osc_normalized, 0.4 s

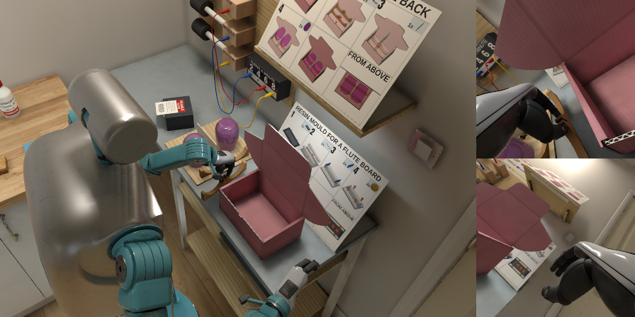R 465 -300 135, 72 27 -64, 61 22 77, 32, tips 15 23 124, 21 70 125, 4 70 125. L 431 157 70, 0 -2 -100, -93 -36 1, 8, tips 16 -30 124, 16 -61 126, 7 -44 63. Base. Camera 43 -693 1204, 31 59 -74, 90 -44 2

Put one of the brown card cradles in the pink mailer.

[0.000, 0.000, 0.000, 0.000, 0.000, 0.000, 0.33, 0.000, 0.000, 0.000, 0.000, 0.000, 0.000, 0.000, 0.000, 0.000, -0.059, 0.190, 0.210, -0.110, 0.027, -0.430, 1.00, 0.000, 0.000, 0.000, 0.000, 0.000, 0.000, 0.000, 0.000, 0.000, 0.000, 0.000, 0.000]
